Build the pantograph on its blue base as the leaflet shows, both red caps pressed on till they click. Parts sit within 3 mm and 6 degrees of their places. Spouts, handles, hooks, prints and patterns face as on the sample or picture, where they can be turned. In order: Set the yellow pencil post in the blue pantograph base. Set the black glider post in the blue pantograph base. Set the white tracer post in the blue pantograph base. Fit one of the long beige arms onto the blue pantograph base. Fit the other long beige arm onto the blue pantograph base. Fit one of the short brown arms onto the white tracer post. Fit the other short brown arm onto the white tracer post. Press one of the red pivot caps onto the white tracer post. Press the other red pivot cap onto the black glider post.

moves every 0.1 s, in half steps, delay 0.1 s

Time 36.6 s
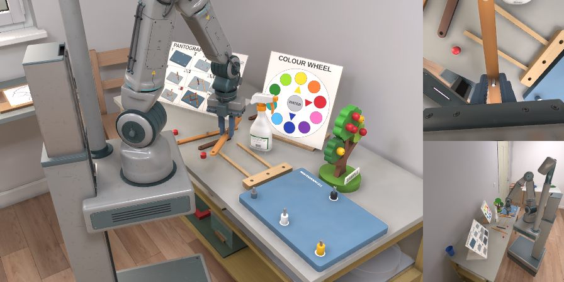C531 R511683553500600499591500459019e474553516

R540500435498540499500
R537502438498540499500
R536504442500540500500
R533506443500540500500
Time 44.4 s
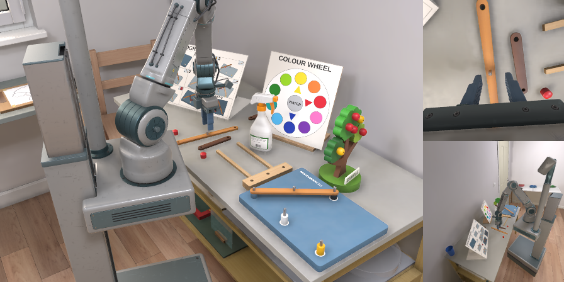C531 R493704608501600499539499408039e490571560

hold
hold
hold
R500514500
R500528500
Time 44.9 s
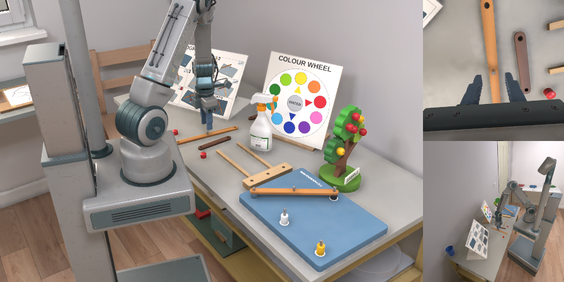C531 R493705609500600500540500408039e490572561

R500540500
R501540498
R501534498500498500500
R500524500
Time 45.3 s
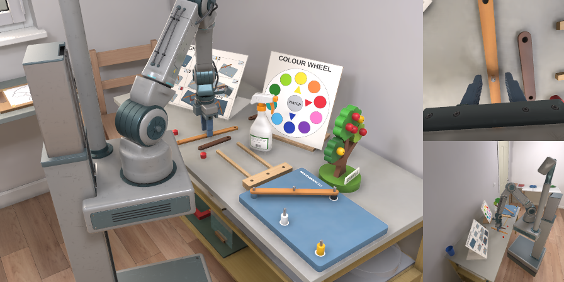C531 R493712609500600500540500408039e491576566

R502510501500500500500
R500502500
R500500500
R500500500500500500460
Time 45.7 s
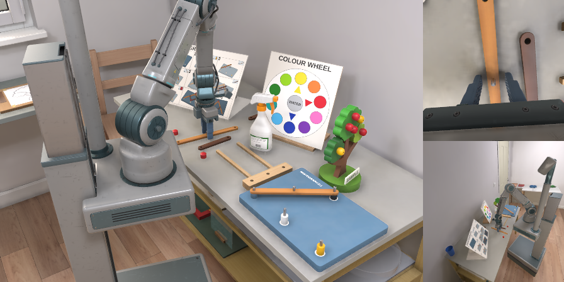C531 R493714609500600500540500409039e491578568

R500500500
hold
hold
R500498500
R503490497500496500500
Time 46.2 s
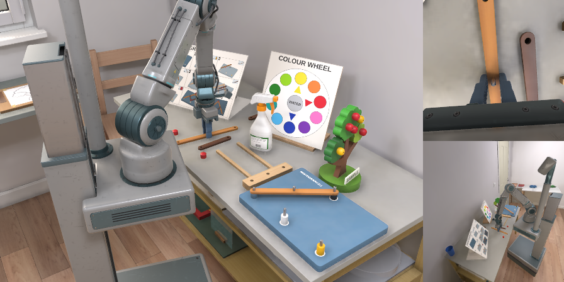C531 R493715609500600500540499409019e491578568

R507480492500492500500
R512476481500482500500
R517476470500472500500
R521476456500464500500
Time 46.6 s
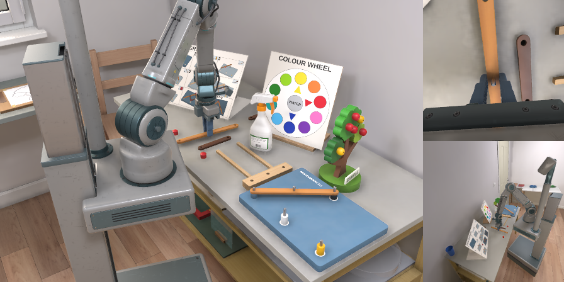C531 R494711607500600500546500411019e492575565

R521476448500462500500
R522478440500462500500
R522480433498462499500
R521482427498462501500
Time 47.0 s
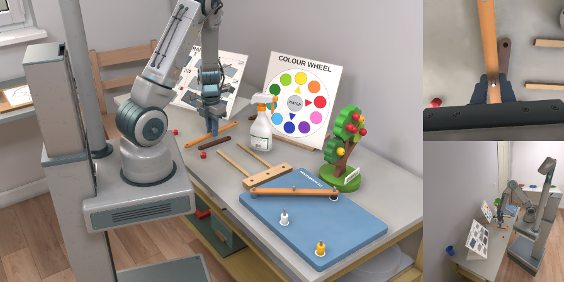C531 R498707597500600500567500426019e495571554

R523482421499462502500
R529482417500462500500
R532480411500464500500
R533480408500466500500
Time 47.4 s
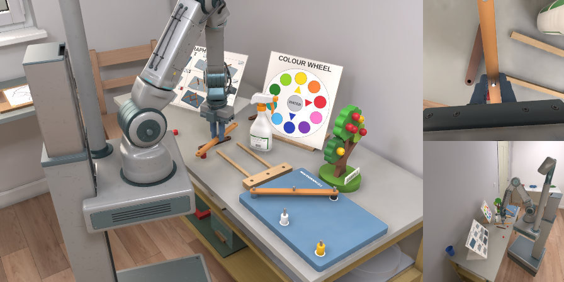C531 R503703581500600500585500447019e497566541

R539482403500468500500e499482412
R544482400498470499500e497486412
R549482398498474499500
R551484396500480500500
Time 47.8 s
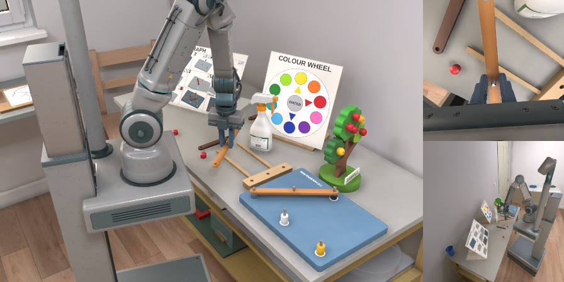C531 R511699562500600500595500468019e497563523

R553484397500484500500
R555484399498488499500
R556486400498492499500
R557488398
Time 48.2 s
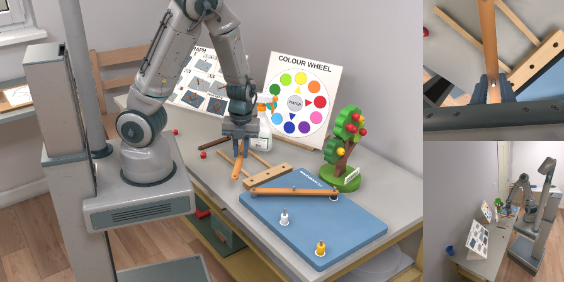C531 R522696541499600500598500480019e494561507

R557490398500498500500
R556490400500500500500
R556492400500504500500e494514436
R556494400498506499500e498518437
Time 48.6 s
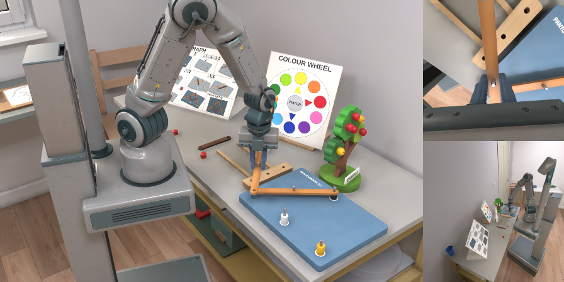C531 R533694521499600500598501481019e492562494

R559494398499508498500e500520442
R560496401498510499500
R560500401500512500500
R565504405500512500500
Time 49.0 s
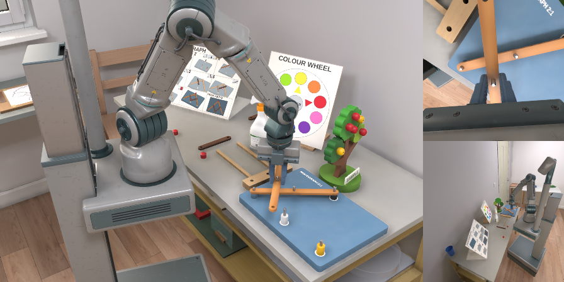C531 R545692500499600500597501476019e492567481

R570506410501512498500
R579508423498512499500
R581512438498512499500
R577514464498510499500
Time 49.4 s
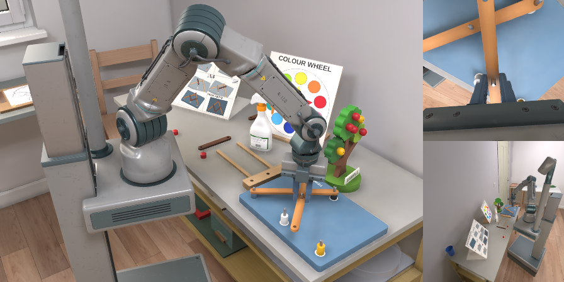C531 R559694482499600500595501468019e497574471

R567512484
R548510499501502498500
R530508505
R513504504
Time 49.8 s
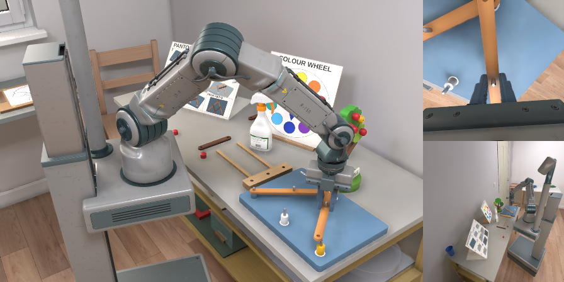C531 R573696477499600500593501464019e506582469

hold
hold
hold
R500502500
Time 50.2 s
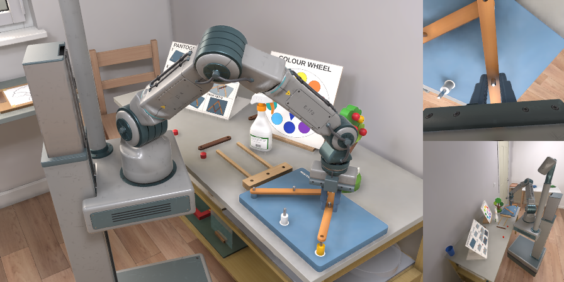C531 R575697478500600500593500463019e507583469

R500506500
R499510502
R499510502
R500510500
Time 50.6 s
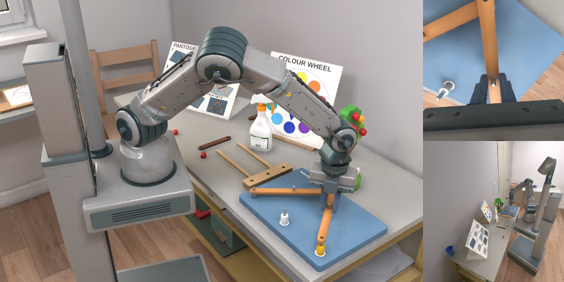C531 R575698478500600500593500463019e507584469

R500510500
R502510501
R500510500
R500510500e502508492
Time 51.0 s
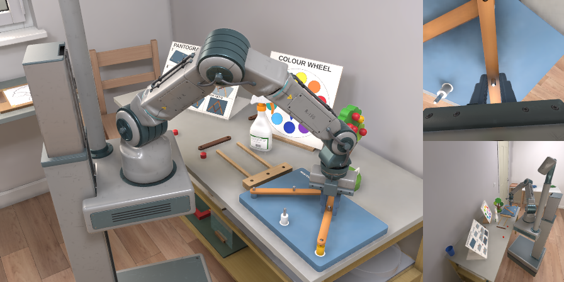C531 R575701478500600500593500463019e508585469

R500512500
R500512500
R500510500
R500506500
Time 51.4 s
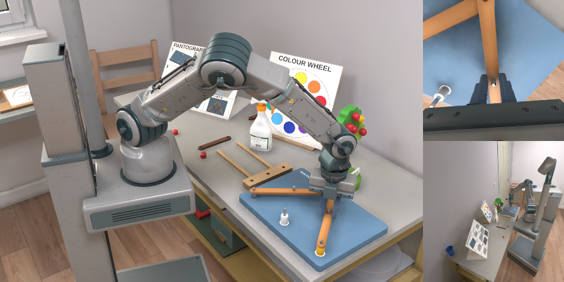C531 R575703478500600500593500463019e509587467

hold
R500504500
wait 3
R500502500501500498520
hold
hold
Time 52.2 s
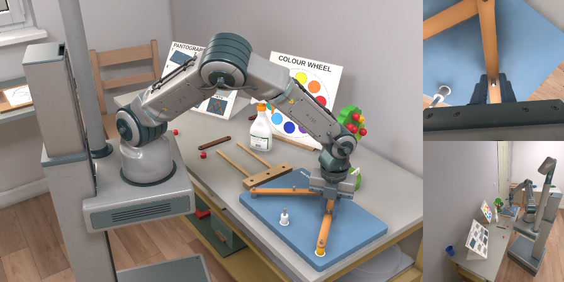C531 R575703478500600500593500463019e509587468

hold
R500496500
R500482500
R499468502499500502500
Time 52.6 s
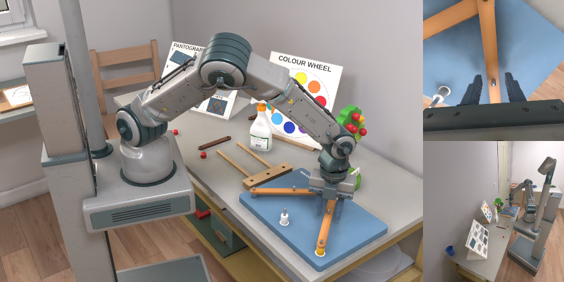C531 R575703478500600500593500464039e509587467

R494462515499502502500
R488464534500504500500
R476470562500508500500
R461476584500512500500
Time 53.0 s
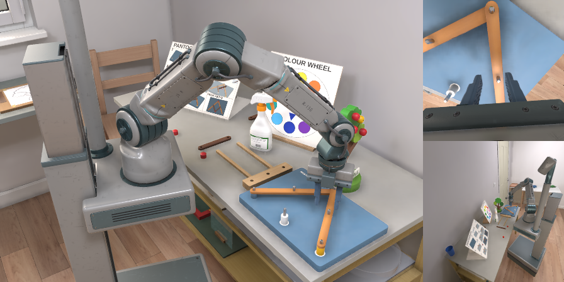C531 R573696482500600500592500462039e506582470

R449486597500514500500
R440496597500514500500
R437504594499514502500e490470549
R435510594501514502500
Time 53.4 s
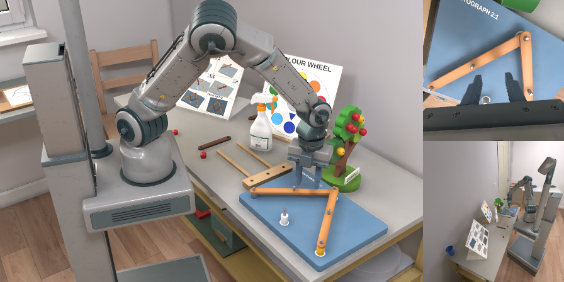C531 R563693501500600500588500453039e503573481

R433512593502514501500
R433512593500514500500
R433512593500514500500
R435512594502514501500
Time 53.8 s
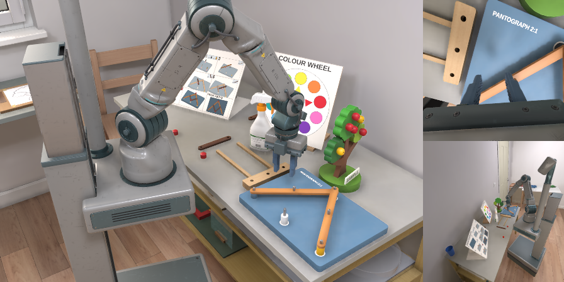C531 R549696520500600499583500444039e502568492

R435512594502516501500
R435510594500516500500
R435510595499514502500
R435510595499514502500
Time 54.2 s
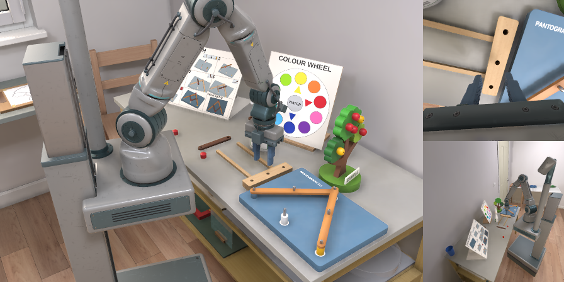C531 R536698539500600500576499435039e501565507

R435512594502514501500
R437514594502514501500e499502568
R437514594500516500500e498506570
R437514594500516500500e496508576
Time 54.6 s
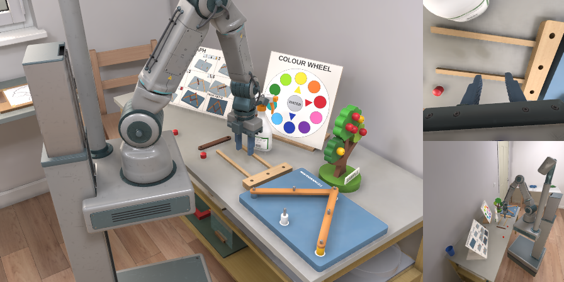C531 R523700558500600500570500428039e500564522

R436516596500516500500e491510581
R437518594502516501500
R440518591502514501500
R444516586500514500500
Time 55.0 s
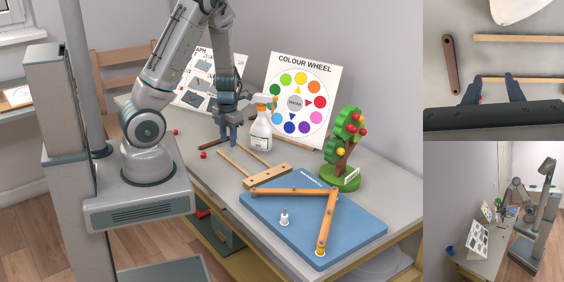C531 R510704578500600500561499421039e498566538

R455514574500512500500
R464512560500510500500
R477508541502506501500
R486506527502504501500
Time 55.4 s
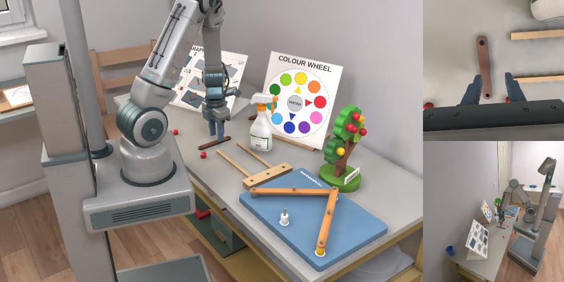C531 R501707592501600499554499416039e494569551

R494504513
hold
hold
hold
hold
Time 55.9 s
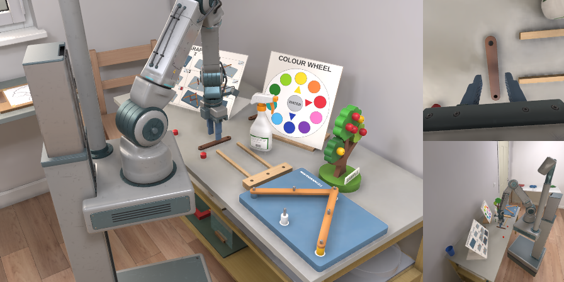C531 R500707594500600500553500415039e494570554

R500510500
R500522500500502500500
R500530500
R500530500
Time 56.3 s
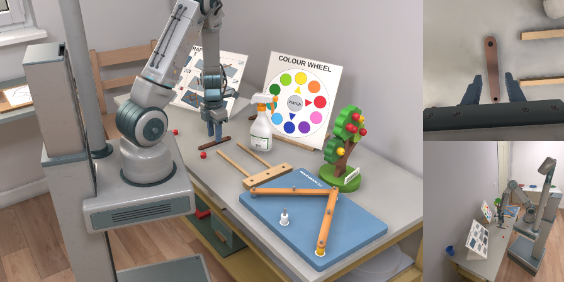C531 R500710594500600500553500415039e494571556

R500524500
R500518500
hold
hold
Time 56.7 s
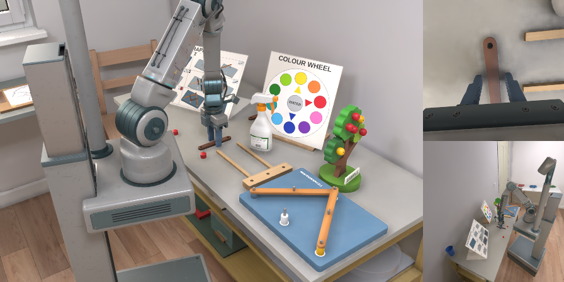C531 R500715594500600500553500415039e495575560

R500500500
R500500500500500500460
hold
hold
hold
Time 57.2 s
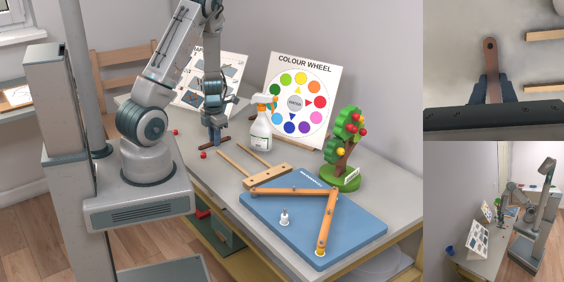C531 R500715594500600500553500415019e495575561

R503492497
R508480494
R517464476500498500500
R531456453500494500500
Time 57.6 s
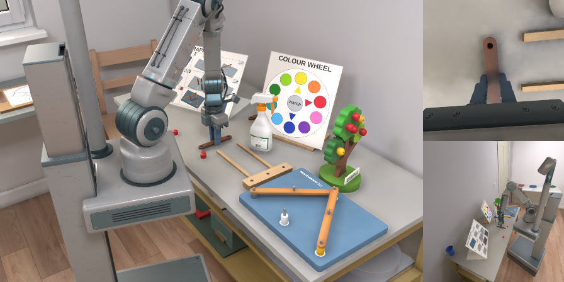C531 R501713594500600500553499415019e495574559

R541454424500490500500
R544462407499486502500
R543470396499482502500
R542478393498480499500
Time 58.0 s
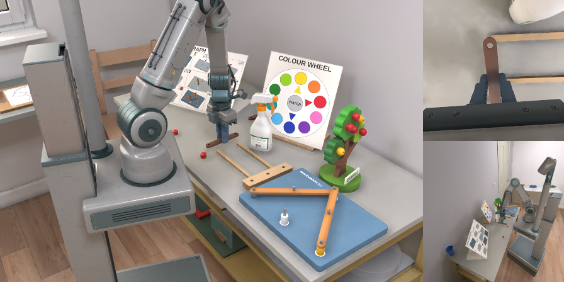C531 R508704581500600500558500419019e496567543

R542482391498480499500e502482413
R546484393500480500500
R550486392500480500500
R550488394500480500500
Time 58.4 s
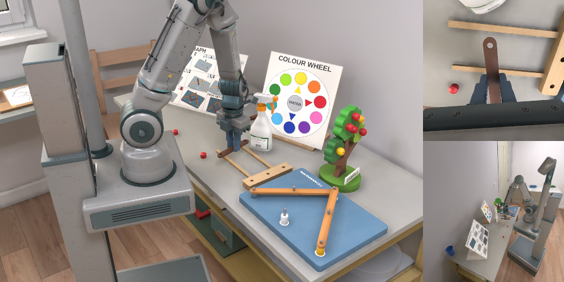C531 R518700556500600500570500429019e497562520

R551488396498480499500
R556488395498480499500
R557488398500480500500
R555488397500480500500
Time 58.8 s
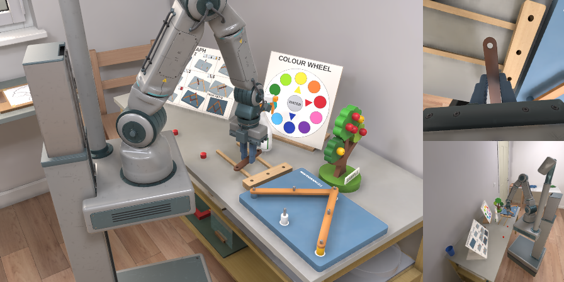C531 R527698538499600500579500438019e496562508

R556490395500480500500
R556490395498482499500e494514427
R555492399498482499500
R552494401501482498500
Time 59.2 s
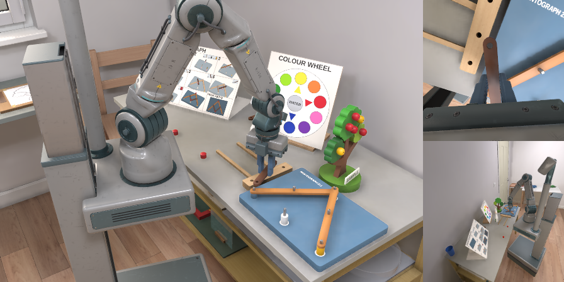C531 R539696516499600500586501450019e495564493

R547496412501484498500
R539498424498486499500
R530500446498488499500
R521502464
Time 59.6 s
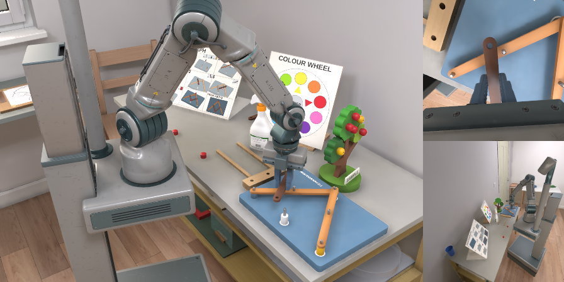C531 R548695498499600500592501460019e495568481

R512502481500496500500
R505502491
hold
R500500500
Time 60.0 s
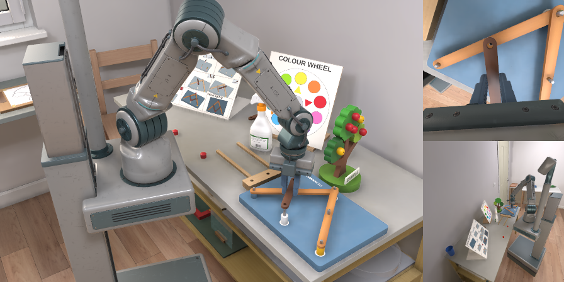C531 R551695493499600500593501463019e496570478

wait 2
R499502502
R501504502502500499500
R501508502
R500510500
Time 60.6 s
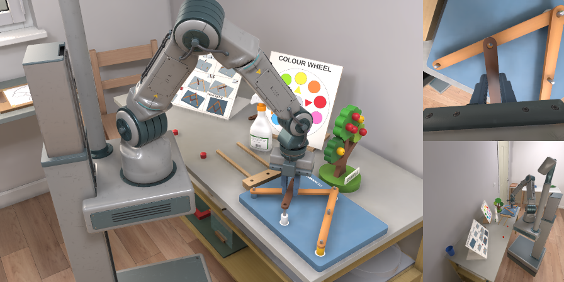C531 R551696493500600500593500463019e496570478

R500512500
R500512500
R500512500
R500512500
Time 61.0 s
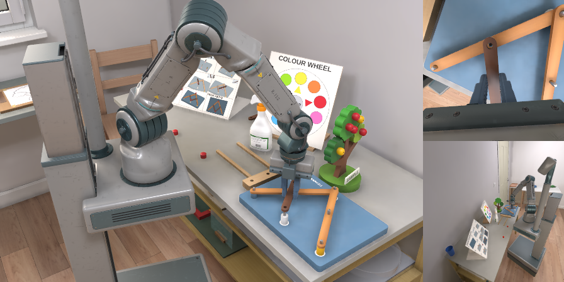C531 R551698493500600501593501463019e497572477

R500512500
R500512500
R500510500
R499510502
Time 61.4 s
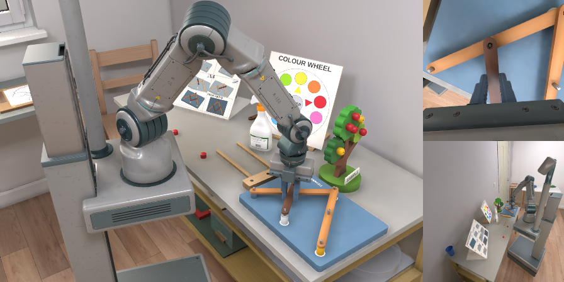C531 R551701493500600501593500463019e499573477

R499512502
R500512500
R500508500
R500504500
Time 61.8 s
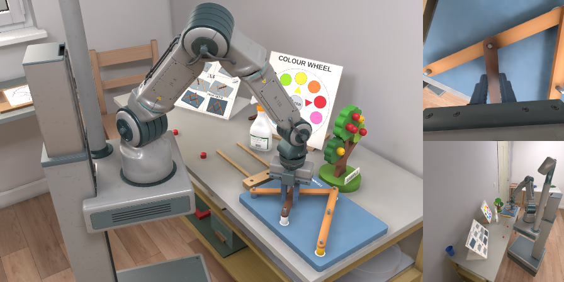C531 R551703494500600501593500463019e501574477

hold
hold
R500500500500500500500
hold
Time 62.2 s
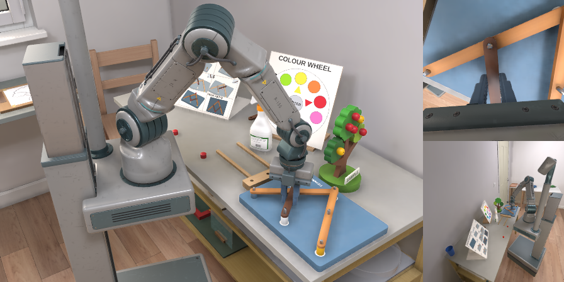C531 R551703494500600502593500463019e501574476

hold
hold
R500500500500500500520
hold
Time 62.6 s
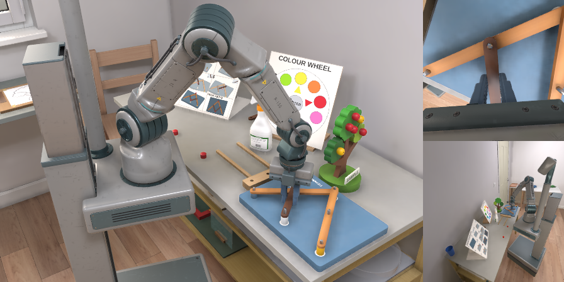C531 R551703494500600502593500463022e501574476

hold
hold
R500494500
R500478500
R496466507500502500500
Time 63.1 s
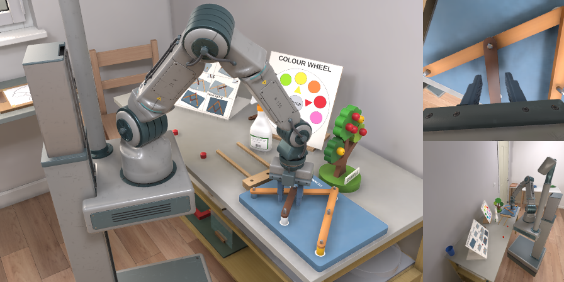C531 R551703494500600502593500463039e501574476

R486466525500506500500
R474474547500514500512
R461478570502524501500
R453480582502530499500
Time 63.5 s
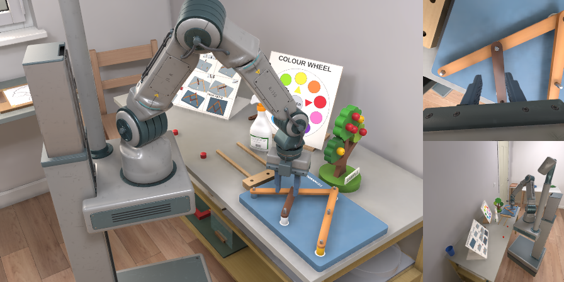C531 R549697498500600502591500459050e496569481

R451482588502534499500
R453482588502536499500
R456484587502538499500
R456484587502538499500
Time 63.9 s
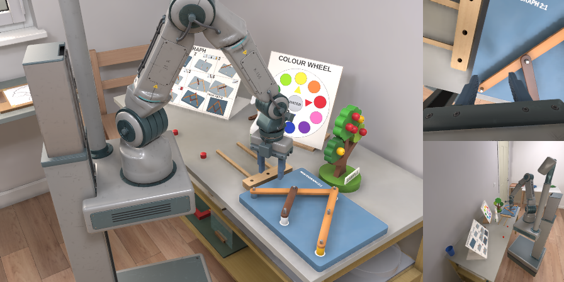C531 R539693515502600503579500439051e491562494

R455484589502538499500
R457484591502536499500
R456486593502536499500
R457488596503534497500
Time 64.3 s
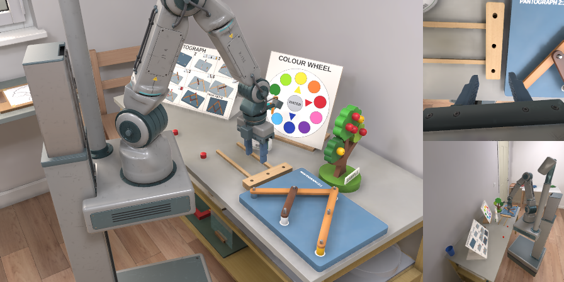C531 R530689534505600503560499420051e485557508

R461488599503534497500
R464490602503534497500
R465492604503534497500e499502546
R470494608503532497500
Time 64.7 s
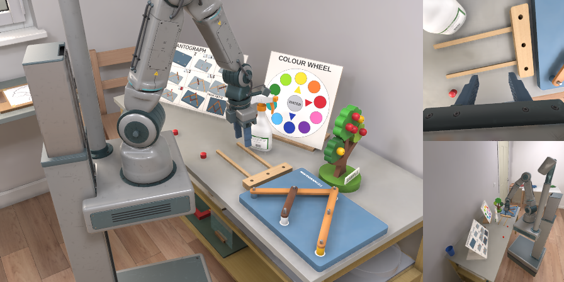C531 R522687554508600502539499408051e481555519

R476494610503532497500
R480498611501532498500
R486500611501532496500
R495504611501532496500
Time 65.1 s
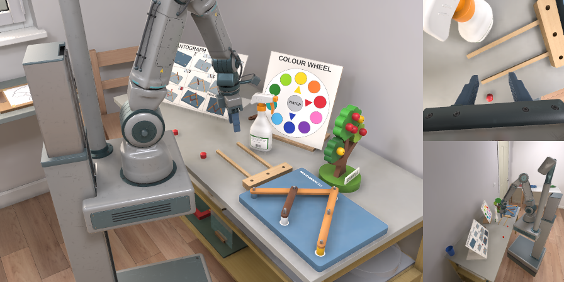C531 R517686576511599501518499402051e483557530

R503506611501534496500
R512508610501534496500
R520510610501532496500
R527512606501528496500
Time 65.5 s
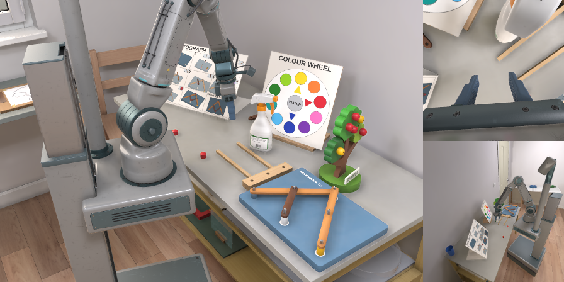C531 R517687598514599498494499400051e488563545

R534516597501526496500e532550568
R537518588501522496500e530552561
R538518576501516496500e527550556
R540516568499510496500
